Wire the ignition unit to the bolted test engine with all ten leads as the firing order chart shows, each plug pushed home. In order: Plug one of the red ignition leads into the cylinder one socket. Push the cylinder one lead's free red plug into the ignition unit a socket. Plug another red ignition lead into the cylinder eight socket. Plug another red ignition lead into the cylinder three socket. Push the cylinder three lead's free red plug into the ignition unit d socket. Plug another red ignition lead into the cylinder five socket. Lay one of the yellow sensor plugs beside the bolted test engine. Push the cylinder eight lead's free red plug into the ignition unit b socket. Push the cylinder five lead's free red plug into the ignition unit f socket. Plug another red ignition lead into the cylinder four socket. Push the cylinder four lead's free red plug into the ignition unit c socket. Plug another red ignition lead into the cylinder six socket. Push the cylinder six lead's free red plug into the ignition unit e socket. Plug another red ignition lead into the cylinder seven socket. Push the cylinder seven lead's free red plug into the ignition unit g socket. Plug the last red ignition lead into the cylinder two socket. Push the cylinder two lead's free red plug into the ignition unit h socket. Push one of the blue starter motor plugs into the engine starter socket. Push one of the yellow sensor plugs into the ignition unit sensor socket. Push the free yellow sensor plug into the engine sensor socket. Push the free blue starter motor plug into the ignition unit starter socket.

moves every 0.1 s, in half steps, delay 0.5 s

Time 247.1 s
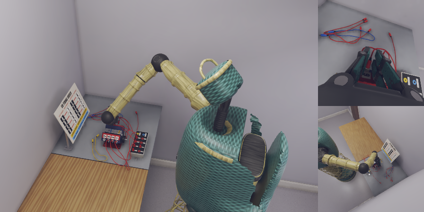C540 R449852617510570571599500485017e521734626

R506442509480454461503
R513454516479446457500
R519468527478440455504
R526482537476438456500
R530492544477438458504
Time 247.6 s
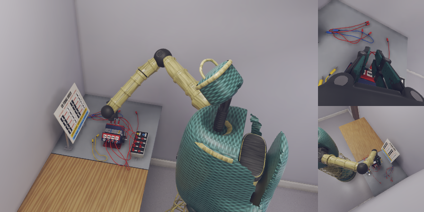C540 R449838616510573567599483504017e526723628

R534498549477436459500e569498533
R534498549478432461504
R535500551480432465500
R534498549479432468503
R534500549479430469500
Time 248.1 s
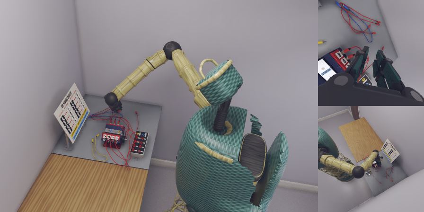C540 R455830624508583555568455558026e541714634

R534498549480428471504
R536500548481428473500
R534500549482428475504
R534504549480426478500e563522518
R534510547481426480505e560526517
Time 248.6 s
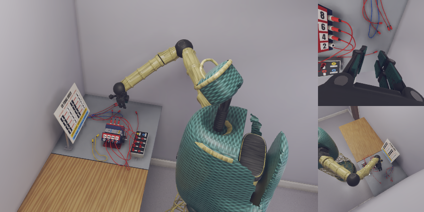C540 R464830638506591541503458591033e560714641

R534530547482424481500
R531548546483424485505
R530568542482424488500
R528578538483424490505
R528584538484424491500
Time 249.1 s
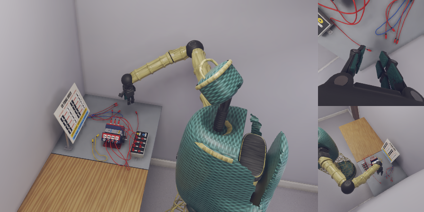C540 R474832651504596526437482576046e577718646

R527584536483426496503
R525584535487432499500
R521584531489440500500
R515576522491454499500
R511564513494470500500
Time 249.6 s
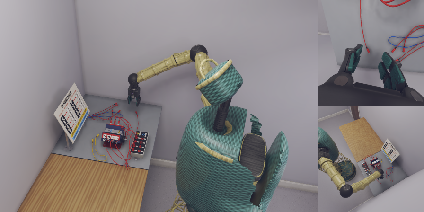C540 R482850663502599511402500517055e582728649

R506544504498484501500
R502528499
R499512498501500502500
hold
hold
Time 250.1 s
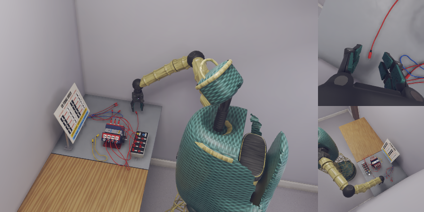C540 R487872670501600500405501470058e579739649

hold
R500504496500500500468
R500510494
R499514492
R499514492
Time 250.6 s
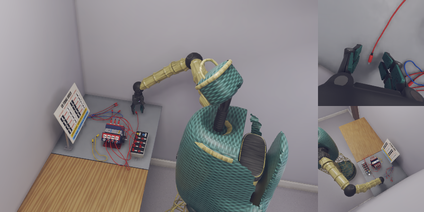C540 R487876670500600500405500467058e578741649

R500516494
R501518497
R499516498
R499514498500498500500
hold
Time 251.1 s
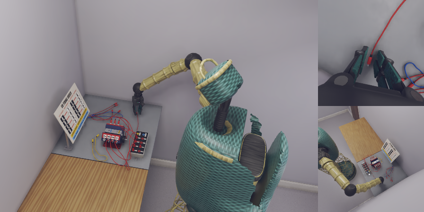C540 R487878669500600500405500467026e576742649

R501506497500500500474
hold
hold
hold
hold
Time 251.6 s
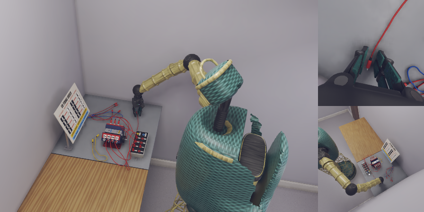C540 R487882669500600500406500467026e574743649

hold
R497496499
R497484497501500502500
R497464493501500504500
R497446482502500510500
R492430464503502523500
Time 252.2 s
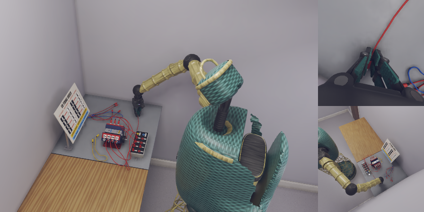C540 R488882669501600500406501467009e574743649

R487422445503506535500
R479418425505506550500e629502505
R474418412506506558500e631522500
R475424411503508557500
R478432418501508551500
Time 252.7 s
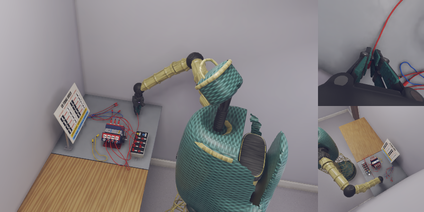C540 R486872665492600502406493468009e584739650

R482444423499508548500
R490458426495510541500
R498470430491512536500
R502476428489514532500
R505482425484516530500
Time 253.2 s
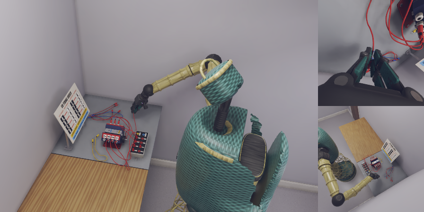C540 R480852644448585509417452473009e614743649

R508490424478520526500
R512496422475520525500
R514498417474520526500
R515498412472520526500
R516498410468520528500
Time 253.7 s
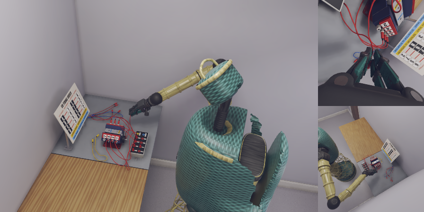C540 R479843625425565511434426487009e625749647

R517498401463520532500
R519498389460522535500
R520500382455520537500e426546508
R522500377451518539500
R527506388445516539500
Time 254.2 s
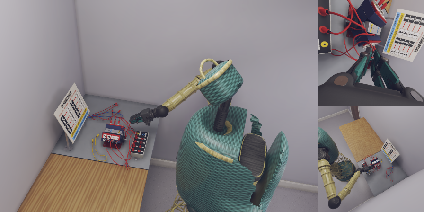C540 R483842603413548513454413519009e621752648

R531514410441514536500
R537528440436512534500
R542538466432510529500
R544546487431506527500e502552488
R542550498430504525500e508546488
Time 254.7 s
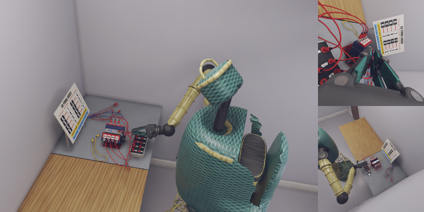C540 R489842573404522514491421561009e601765649

R529552503439504520500e500540489
R515552505452502515500
R498548505470500510500
R486540503484500504500
R486528501
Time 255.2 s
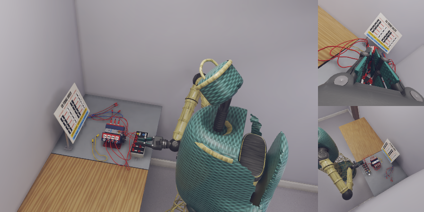C540 R500852564401504514512473596009e596780646

R492518501
R496508500
hold
R500500500
hold
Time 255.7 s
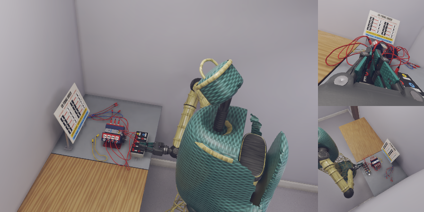C540 R500863565401499514514499599009e592788644

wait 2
R500500500
R500502500500502500500
R500506500
R499510498
R499510498
R500510500
R498514501499500498500
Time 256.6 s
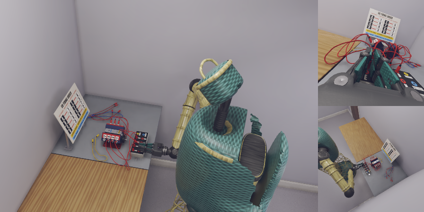C540 R499864565401499514514499599009e591788643

R498514501
R498516501
R498518501
R498518501
R500500500500500500500
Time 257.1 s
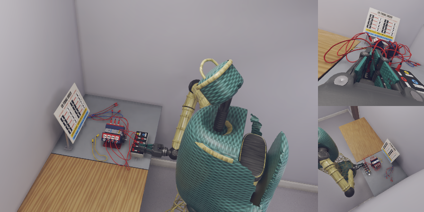C540 R499866565401499515515500599009e590790643

R498500501499500498500
hold
hold
hold
hold
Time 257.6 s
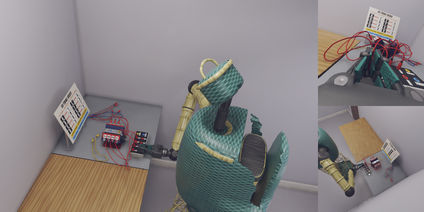C540 R499868565401498515515500599009e589791642

R500500500502500499510
R498500501502500499507
hold
R499500498
hold
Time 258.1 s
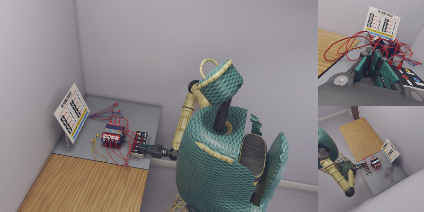C540 R499868565401499515515500599009e589790643

hold
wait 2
R506498498
R514496497
R526488496499500498500
R536474499500500496500
